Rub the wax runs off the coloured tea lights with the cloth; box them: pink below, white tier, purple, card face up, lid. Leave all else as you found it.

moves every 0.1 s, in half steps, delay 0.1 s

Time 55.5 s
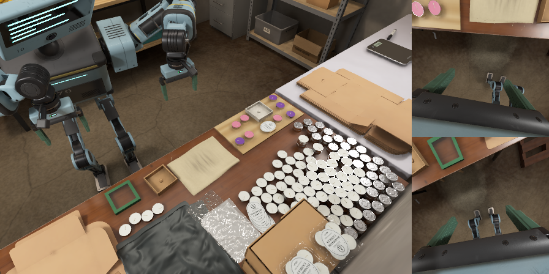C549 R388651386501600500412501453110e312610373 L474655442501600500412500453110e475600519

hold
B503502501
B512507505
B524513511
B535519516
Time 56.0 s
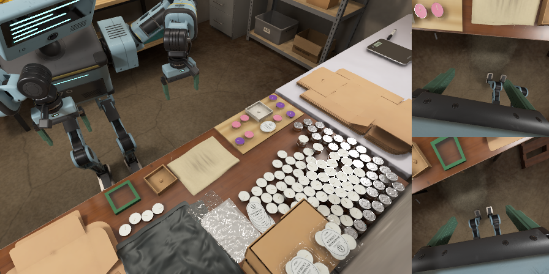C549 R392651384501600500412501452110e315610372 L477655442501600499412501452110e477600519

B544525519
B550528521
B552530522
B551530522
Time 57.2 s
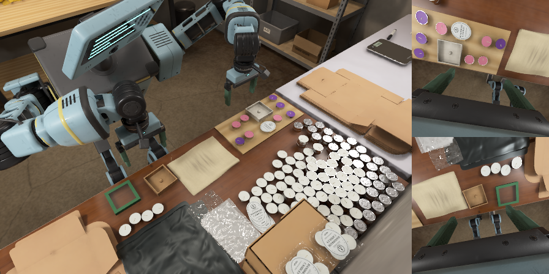C549 R454651367501600500420501440110e381610344 L530655436500600500419500441110e520600512

hold
hold
hold
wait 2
L503500501500498500500
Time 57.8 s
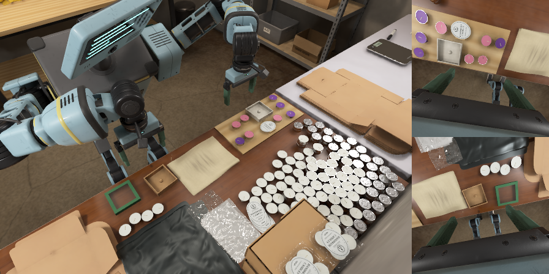C549 R453651367501600500420501440110e380610344 L529655436501600500419500441110e519600512

L505500507500496500500
L507498510500492500500
L508498514499490498500
L512498519497488499500e495502518
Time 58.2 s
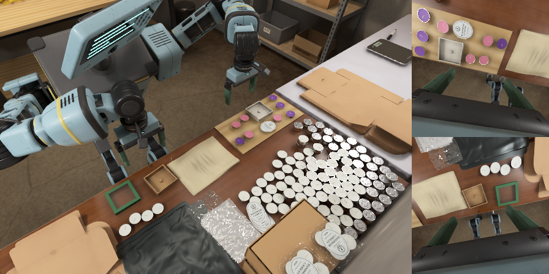C549 R453651367501600500420501440110e380610344 L530655437501600500422500438110e519601513

L516498521497484499500e492502523
L517498525497480499500e493506525
L516498528498478501500e494508527
L518500531498476501500e495512528
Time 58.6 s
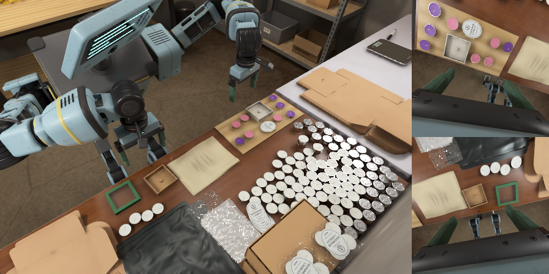C549 R453651367501600500420501440110e380610344 L534655441502600498430499429110e518602518

L519502533498474501500e494514531
L518504536496472502500e492516532
L518506536496472502500e493518534
L516508537497470503500e495522533
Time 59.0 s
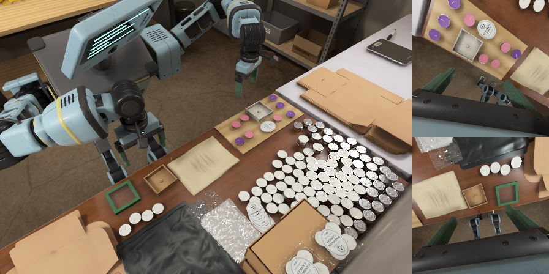C549 R453651367501600500420501440110e380610344 L538655449501600495445497416110e516605525

L513512536496468506500e495526533
L512516534496468506500e495530533
L511518530496468506500e496534530
L507522527497468508500
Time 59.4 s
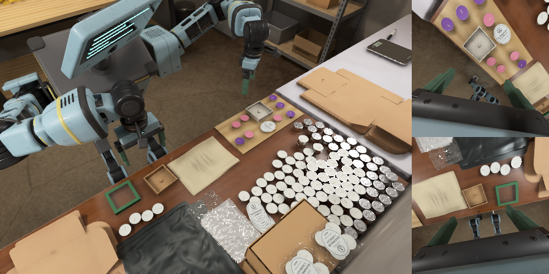C549 R453651367501600500420501440110e380610344 L541658457498600492467492406110e515611533

L504524524496470511500
L502526519496470511500e501542522
L500528511498470510500e505544515
L498530505498472510500e505542511
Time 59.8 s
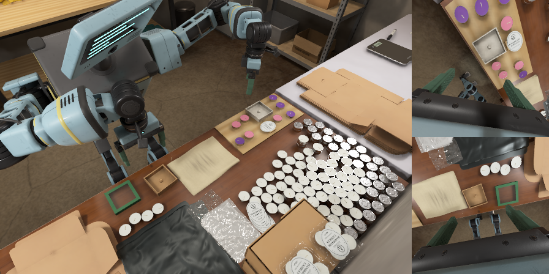C549 R453651367501600500420501440110e380610344 L542663462494599487491487401110e515620538

L494530501498474512500e507544506
L491530495498474512500e511548500
L490530487500476511500e512546497
L489528481500478511500e515542489
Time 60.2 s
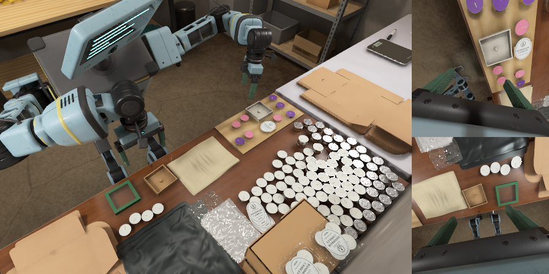C549 R453651367501600500420501440110e380610344 L541670462488598484513485402110e516630540

L488526477503480512500e517538484
L486520473502482510500e518532481
L485518470503484507500
L483516466505486507500
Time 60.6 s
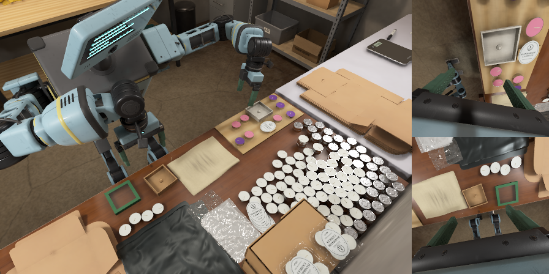C549 R453651367501600500420501440110e380610344 L538675457483597482530488405110e520638537

Re501500502 L483514466507486506500e520520470
L483510466506486504500e520512470
L484504463506488499500e521506467
L483504466508490499500e519502468
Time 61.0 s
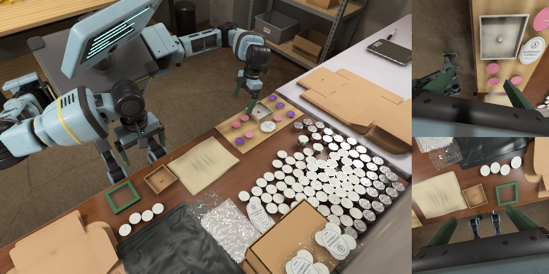C549 R453651367501600500420501440110e380610344 L535678450481597484541493409110e524643530

L486500469508488499500e516500467
L487498471507488497500e515498465
L490496472507490495500e513494470
L491494474507492495500e512488468
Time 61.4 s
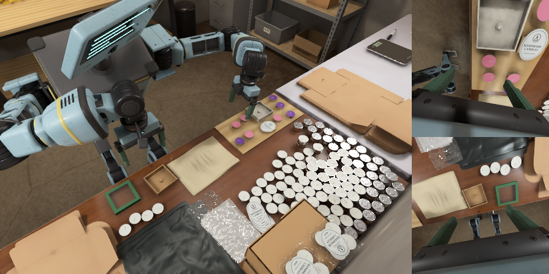C549 R453651367501600500420501440110e380611344 L532678442483598489548498413110e528643522

L492492477508490494500e511486471
L494492481508490492500e510484472
L495492483508492492500e508484477
L496490486505492491500e506482478
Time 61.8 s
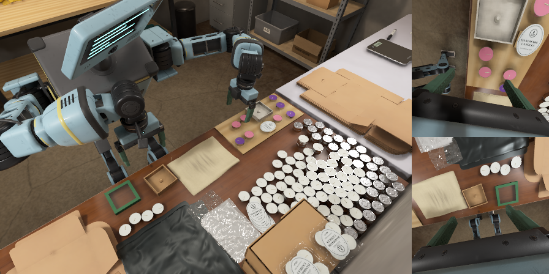C549 R453651367501600500420501440110e380611344 L530677437488599493555501416110e530640515

L497492488505492491500e505484481
L498492490506492493500e505484482
L498492490504494494500e504484483
L499492494504496494500e503488488
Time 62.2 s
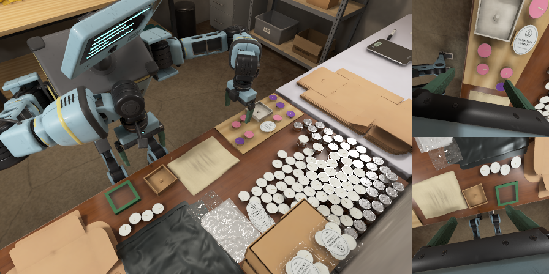C549 R453651367501600500420501440110e380611344 L529675435495600497560501420110e531636511

L500492496502496495500e504490489
L500494496502496495500e500492491
L500498496503496497500
L501498497501498497500
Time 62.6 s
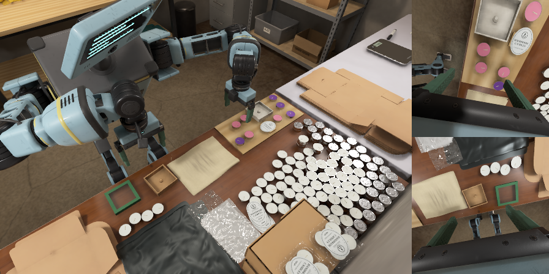C549 R453651367501600500420501440110e380610344 L529673433499600500563500422110e532634509

hold
hold
hold
R513516505500504500460 L501524502500500500460
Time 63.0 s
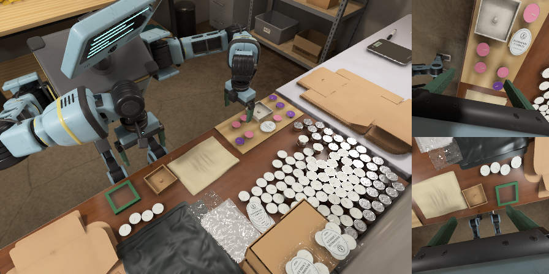C549 R453651367501600500420501440110e380610344 L529673433500600500563500423110e532634508

R531536511500510500460 L502548504500500500460
R553562516500518500460 L502558504500500500460
R569582523498526501460 L503550503500500500460e500508509
R579592527500528500473e574538531 L503530501500500500467
